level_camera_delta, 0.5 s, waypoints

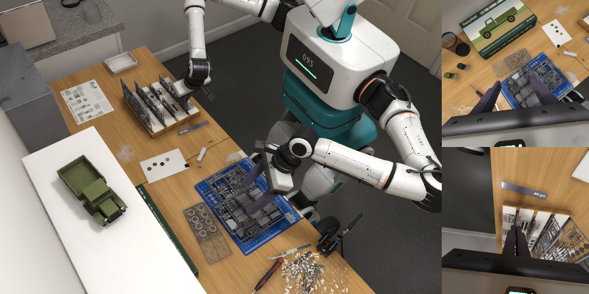R -116 1045 1034, -25 90 36, -81 0 -58, 3. L 104 948 561, -42 90 -4, -10 0 100, 82. Base. Camera 1127, 2 79 61, 100 -2 0

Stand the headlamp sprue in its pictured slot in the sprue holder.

R501513498500500500497 L500500500
